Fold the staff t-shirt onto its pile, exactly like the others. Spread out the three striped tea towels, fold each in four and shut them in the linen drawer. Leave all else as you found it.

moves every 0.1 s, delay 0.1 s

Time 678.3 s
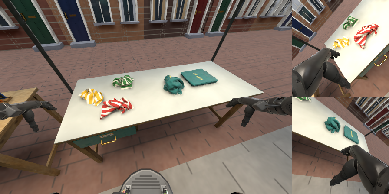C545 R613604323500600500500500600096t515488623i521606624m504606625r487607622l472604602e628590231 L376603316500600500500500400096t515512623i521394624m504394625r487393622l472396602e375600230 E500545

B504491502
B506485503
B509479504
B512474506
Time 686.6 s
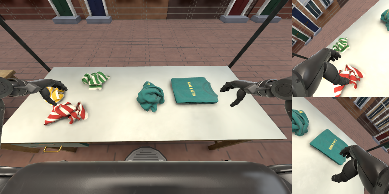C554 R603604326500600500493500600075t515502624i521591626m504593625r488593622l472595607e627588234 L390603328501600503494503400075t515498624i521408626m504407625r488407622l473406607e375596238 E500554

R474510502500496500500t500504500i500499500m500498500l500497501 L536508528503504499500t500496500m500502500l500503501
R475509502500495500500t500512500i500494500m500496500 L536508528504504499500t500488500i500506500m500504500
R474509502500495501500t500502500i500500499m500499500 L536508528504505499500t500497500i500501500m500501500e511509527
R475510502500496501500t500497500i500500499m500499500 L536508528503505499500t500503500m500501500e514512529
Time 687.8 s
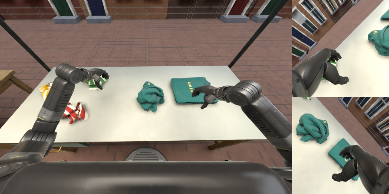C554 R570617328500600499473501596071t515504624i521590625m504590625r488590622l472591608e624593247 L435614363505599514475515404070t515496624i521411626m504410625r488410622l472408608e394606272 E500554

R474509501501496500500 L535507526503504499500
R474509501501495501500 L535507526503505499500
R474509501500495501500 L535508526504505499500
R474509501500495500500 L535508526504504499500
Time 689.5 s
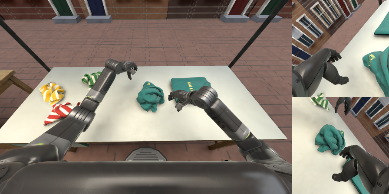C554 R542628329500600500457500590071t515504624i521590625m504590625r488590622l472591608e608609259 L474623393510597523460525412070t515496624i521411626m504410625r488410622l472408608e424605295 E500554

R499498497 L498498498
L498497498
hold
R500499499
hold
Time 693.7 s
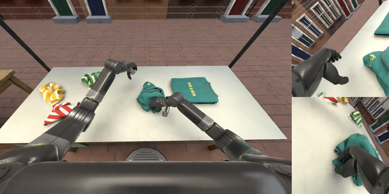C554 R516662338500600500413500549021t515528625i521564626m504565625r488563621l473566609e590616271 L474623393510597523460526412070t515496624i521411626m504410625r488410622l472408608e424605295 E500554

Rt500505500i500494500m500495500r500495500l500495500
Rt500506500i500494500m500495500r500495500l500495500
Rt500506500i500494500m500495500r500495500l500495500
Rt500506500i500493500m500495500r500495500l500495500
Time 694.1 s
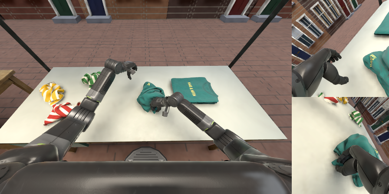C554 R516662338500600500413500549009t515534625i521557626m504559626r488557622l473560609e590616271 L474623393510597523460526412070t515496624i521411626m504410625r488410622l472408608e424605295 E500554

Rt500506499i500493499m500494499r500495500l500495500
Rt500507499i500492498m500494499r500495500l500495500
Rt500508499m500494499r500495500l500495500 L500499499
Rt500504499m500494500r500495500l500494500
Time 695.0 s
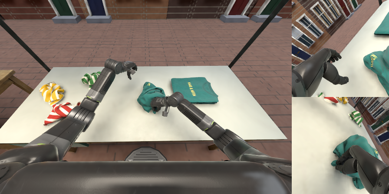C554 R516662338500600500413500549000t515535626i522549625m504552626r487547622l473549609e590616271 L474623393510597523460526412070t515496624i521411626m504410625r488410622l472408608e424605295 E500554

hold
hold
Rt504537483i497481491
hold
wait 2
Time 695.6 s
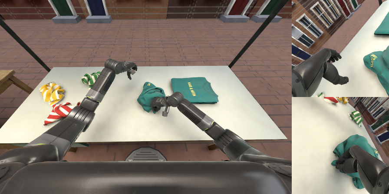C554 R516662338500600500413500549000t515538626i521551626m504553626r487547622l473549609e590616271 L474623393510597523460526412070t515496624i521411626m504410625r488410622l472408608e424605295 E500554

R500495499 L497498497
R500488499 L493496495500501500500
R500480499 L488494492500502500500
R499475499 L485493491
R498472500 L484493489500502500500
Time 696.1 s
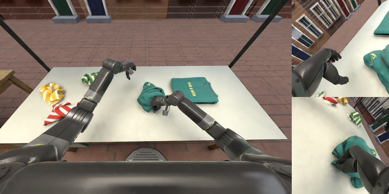C554 R515656337500600500413500549000t515538626i521552626m504553626r487547622l473549609e591615272 L470621391511597523459526413070t515496624i521411626m504410625r488410622l472408608e420605293 E500554

R498471501 L483492489500502500500
R499469502 L483492489500502500500
R499468502 L483492488500502500500
R499466501502502502500 L481492487500502500500
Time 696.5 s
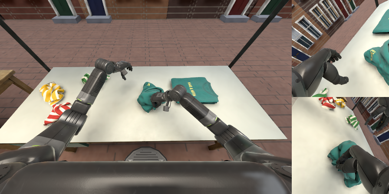C554 R515646338500600500413500549000t515538626i521552626m504553626r487547622l473549609e592612276 L464619387511597523457526414070t515496624i521411626m504410625r488410622l472408608e415605290 E500554

R499465501504503505500 L480491487501502499500
R499464502505504507500 L480491486501502499500
R498463503505504507500 L479492485501502499500
R498461504505504507500 L478492485501502499500
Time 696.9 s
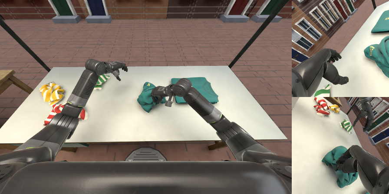C554 R514630340493600506415491553000t515538626i521552626m504553626r487547622l473549609e594610278 L455615381513596524454527415070t515496624i521411626m504410625r488410622l472408608e405605284 E500554

R498460505505504507500e498497506 L477492484501502499500
R497458506505504507500 L477490484501502499500
R497457507505504506500 L477491483501502500500
R497454508505504507500 L476491482501502500500
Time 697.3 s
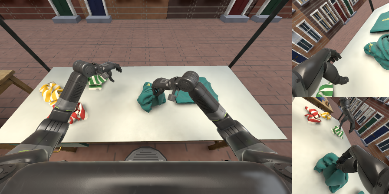C554 R513615342485598512419480556000t515539626i521552626m504553626r487547622l473549609e594609280 L447613376515596525453529417070t515496624i521411626m504410625r488410622l472408608e399605279 E500554

R497454509505504507500 L475491482501502499500
R496452510505504507500 L473490481501502499500
R496451510505504507500t504535483 L473490481501502499500
R496450510506504507500 L473490480501502499500
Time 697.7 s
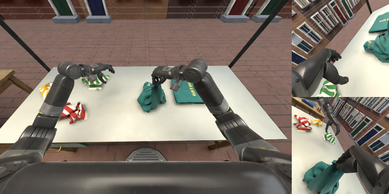C554 R511594347475594521426467559000t515539625i521552626m504553627r487547622l473549609e591603289 L435609368516595527450531419070t515496624i521411626m504410625r488410622l472408608e388602269 E500554

R496448511506505507500 L472490479501503499500
R496447512506505507500 L471490478
R496448512505504507500 L472490479501502500500
R497456510504503505500 L477491482501502500500
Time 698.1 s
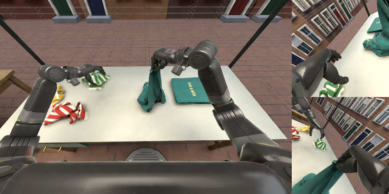C554 R509575352468590530433457560000t515539625i521552626m504553627r487547622l473549609e587598296 L425605360518594527448533421070t515496624i521411626m504410625r488410622l472408608e382599261 E500554

R498467507503502504500e489487514 L483493487e493496486
R500481503 L491495492
R501493500501501501500
L502499499500500500500
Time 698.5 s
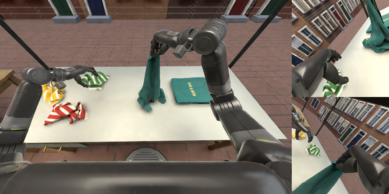C554 R507561356464587534438450561000t515539625i521552626m504554627r487547622l473549609e584592302 L417603355519594528447534422070t515496624i521411626m504410625r488410622l472408608e378597255 E500554

hold
hold
hold
hold
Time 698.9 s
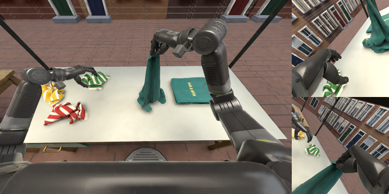C554 R507561356464587535438450561000t515539625i521552626m504554627r487547622l473549609e583592302 L417603355519594528447534422070t515496624i521411626m504410625r488410622l472408608e378597255 E500554

R503499499 L502499499
hold
hold
hold
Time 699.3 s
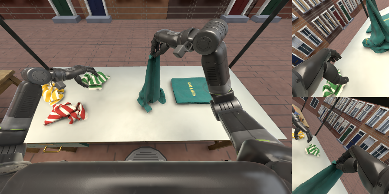C554 R508561356464587535438450561000t515539625i521552626m504554627r487547622l473549609e584592302 L417603355519594528447534422070t515496624i521411626m504410625r488410622l472408608e378597255 E500554

R501499498
hold
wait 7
R501487499502500502500
R500473498504501503500
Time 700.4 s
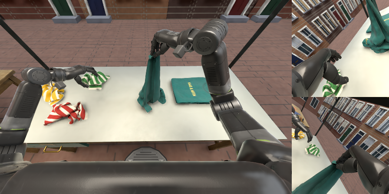C554 R507559356464586535439449560000t515539625i521552626m504554627r487547622l473549609e583591302 L417603355519594528447534422070t515496624i521411626m504410625r488410622l472408608e378597255 E500554

R498461498506502505500
R497454497507502506500
R498450497508502506500
R498449498508502506500
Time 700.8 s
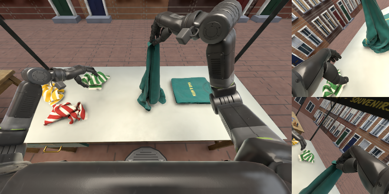C554 R506542355459580544444439557000t514539625i521552626m504554627r487547622l473549609e580583308 L417603355519594528447534422070t515496624i521411626m504410625r488410622l472408608e378597255 E500554

R498450498508502507500
R498451497508502507500
R498450497508502507500
R498450497508502507500
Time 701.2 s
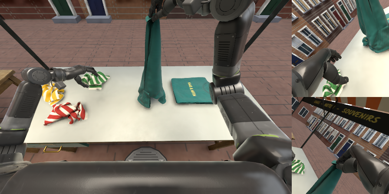C554 R504523355454571553451430552000t514539625i521552626m504554627r487547622l473549609e577576312 L417603355519594528447534422070t515496624i521411626m504410625r488410622l472408608e378597255 E500554

R498451498507502507500
R497450497508502507500
R497450497508502506500
R498450497508502506500e494470505
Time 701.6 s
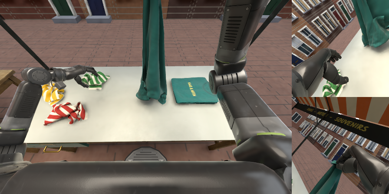C554 R502503355449561561459421545000t514539625i521552626m504554627r487547622l473549609e573565316 L417603355519594528447534422070t515496624i521411626m504410625r488410622l472408608e378597255 E500554

R498450498508502507500e499468503
R498451498508502507500
R498452498508503507500e497469501 L502499498e500501501
R497450497508502507500e499467499
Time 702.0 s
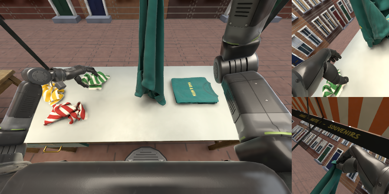C554 R500479355445548569469412536000t514539625i521552626m504554627r487547622l473549609e570548317 L417603355519594528447534422070t515496624i521411626m504410625r488410622l472408608e378597255 E500554

R498451497508502506500e497468498
R498452497508502506500e501466495
R497453498508502507500e500467494
R498451498508502507500e501466492
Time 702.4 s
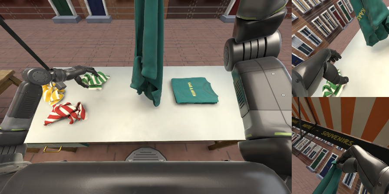C554 R499459355444535575478406527000t514540625i521552626m504554627r487547622l473549609e570533315 L417603355519594528447534422070t515496624i521411626m504410625r488410622l472408608e378597255 E500554

R498460497507502506500e496473494
R500472498505502504500e495483496
R500485498
R502494499501500501500
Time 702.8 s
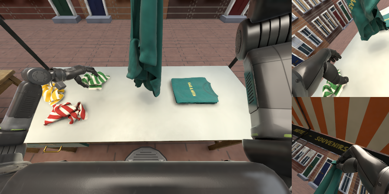C554 R498447355444527578484404522000t514540625i521552626m504554627r487547622l473549609e569526314 L417603355519594528447534422070t515496624i521411626m504410625r488410622l472408608e378597255 E500554

hold
hold
hold
hold
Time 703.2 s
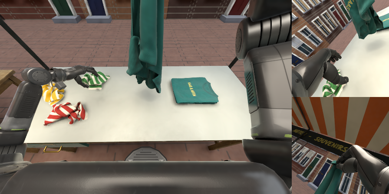C554 R498446355444526578485404521000t514540625i521552626m504554627r487547622l473549609e569525313 L417603355519594528447534422070t515496624i521411626m504410625r488410622l472408608e378597255 E500554

hold
hold
R502499498
hold
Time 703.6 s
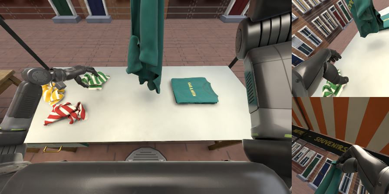C554 R498446355444526578484404521000t514540625i521552626m504554627r487547622l473549609e569525314 L417603355519594528447534422070t515496624i521411626m504410625r488410622l472408608e378597255 E500554

hold
hold
hold
hold
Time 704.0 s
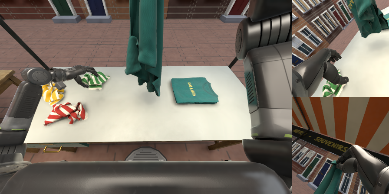C554 R498446355444526578484404521000t514540625i521552626m504554627r487547622l473549609e569525314 L417603355519594528447534422070t515496624i521411626m504410625r488410622l472408608e378597255 E500554

hold
hold
hold
hold
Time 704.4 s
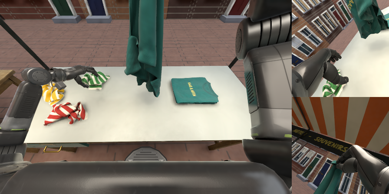C554 R498446355444526578484404521000t514540625i521552626m504554627r487547622l473549609e569525314 L417603355519594528447534422070t515496624i521411626m504410625r488410622l472408608e378597255 E500554

hold
hold
hold
hold
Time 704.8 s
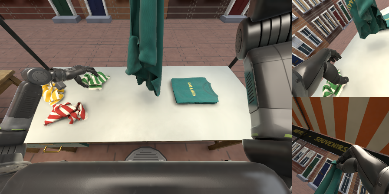C554 R498446355444526578484404521000t514540625i521552626m504554627r487547622l473549609e569525314 L417603355519594528447534422070t515496624i521411626m504410625r488410622l472408608e378597255 E500554

hold
hold
hold
hold
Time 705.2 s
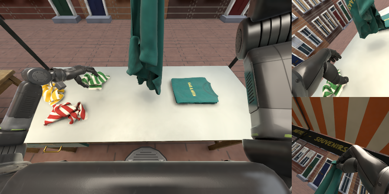C554 R498446355444526578484404521000t514540625i521552626m504554627r487547622l473549609e569525314 L417603355519594528447534422070t515496624i521411626m504410625r488410622l472408608e378597255 E500554

hold
hold
hold
hold
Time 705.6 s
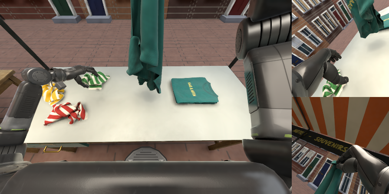C554 R498446355444526578484404521000t514540625i521552626m504554627r487547622l473549609e569525314 L417603355519594528447534422070t515496624i521411626m504410625r488410622l472408608e378597255 E500554

hold
hold
hold
hold
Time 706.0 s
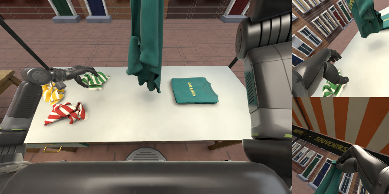C554 R498446355444526578484404521000t514540625i521552626m504554627r487547622l473549609e569525314 L417603355519594528447534422070t515496624i521411626m504410625r488410622l472408608e378597255 E500554

hold
hold
hold
hold
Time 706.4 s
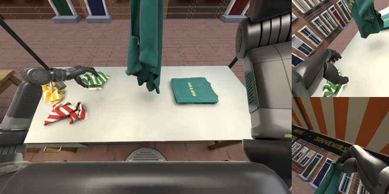C554 R498446355444526578484404521000t514540625i521552626m504554627r487547622l473549609e569525314 L417603355519594528447534422070t515496624i521411626m504410625r488410622l472408608e378597255 E500554

hold
hold
hold
hold
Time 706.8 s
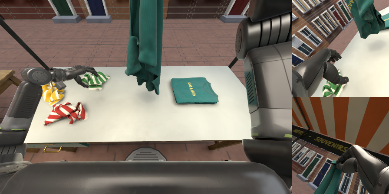C554 R498446355444526578484404521000t514540625i521552626m504554627r487547622l473549609e569525314 L417603355519594528447534422070t515496624i521411626m504410625r488410622l472408608e378597255 E500554

hold
hold
hold
hold
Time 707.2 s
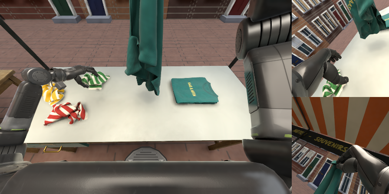C554 R498446355444526578484404521000t514540625i521552626m504554627r487547622l473549609e569525314 L417603355519594528447534422070t515496624i521411626m504410625r488410622l472408608e378597255 E500554

hold
hold
hold
hold
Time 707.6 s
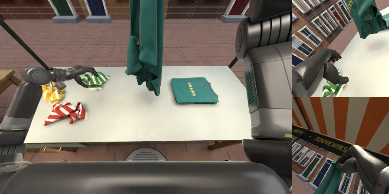C554 R498446355444526578484404521000t514540625i521552626m504554627r487547622l473549609e569525314 L417603355519594528447534422070t515496624i521411626m504410625r488410622l472408608e378597255 E500554

hold
hold
hold
hold
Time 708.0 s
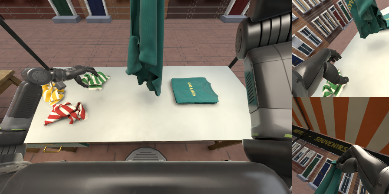C554 R498446355444526578484404521000t514540625i521552626m504554627r487547622l473549609e569525314 L417603355519594528447534422070t515496624i521411626m504410625r488410622l472408608e378597255 E500554

hold
hold
hold
hold
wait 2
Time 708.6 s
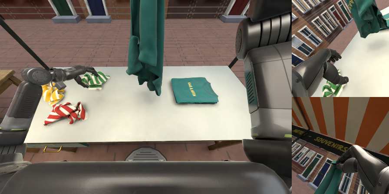C554 R498446355444526578484404521000t514540625i521552626m504554627r487547622l473549609e569525314 L417603355519594528447534422070t515496624i521411626m504410625r488410622l472408608e378597255 E500554

hold
hold
hold
hold
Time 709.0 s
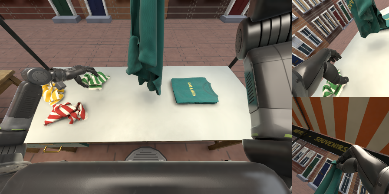C554 R498446355444526578484404521000t514540625i521552626m504554627r487547622l473549609e569525314 L417603355519594528447534422070t515496624i521411626m504410625r488410622l472408608e378597255 E500554

hold
hold
hold
hold
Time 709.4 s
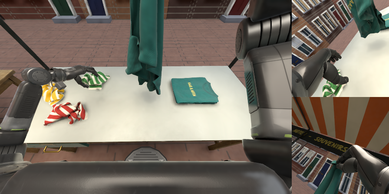C554 R498446355444526578484404521000t514540625i521552626m504554627r487547622l473549609e569525314 L417603355519594528447534422070t515496624i521411626m504410625r488410622l472408608e378597255 E500554

hold
hold
hold
hold
